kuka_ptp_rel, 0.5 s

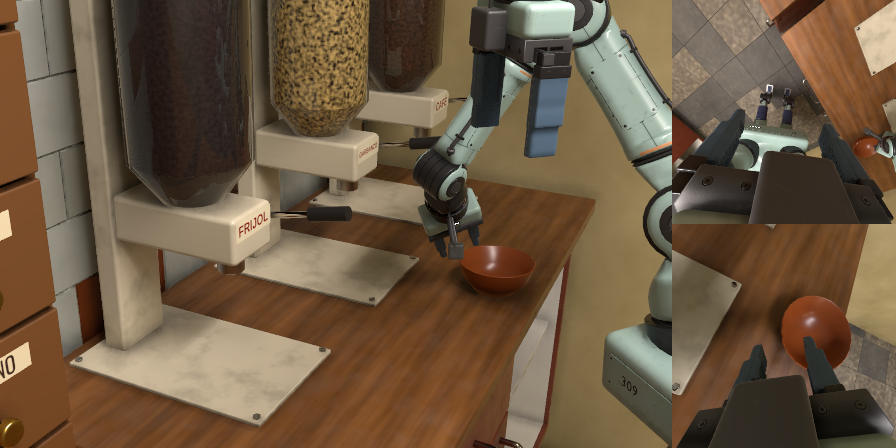R joints 45 13 8 124 -71 59 115, 139 -514 889, -43 -48 -77, -90 24 36, 49. L joints -56 37 -36 37 0 115 24, 363 -5 1252, 0 0 -100, 0 -100 0, 94. Torso joints 324. Camera 772 663 1467, -30 -87 -38, -95 32 1

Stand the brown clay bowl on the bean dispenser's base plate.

R: PTP_REL {A1 0.98, A2 2.82, A3 -1.45, A4 0.17, A5 -3.29, A6 -2.45, A7 2.72}
L: PTP_REL {A1 0.03, A2 0.06, A3 0.01, A4 -0.09, A5 0.02, A6 0.05, A7 0.00}
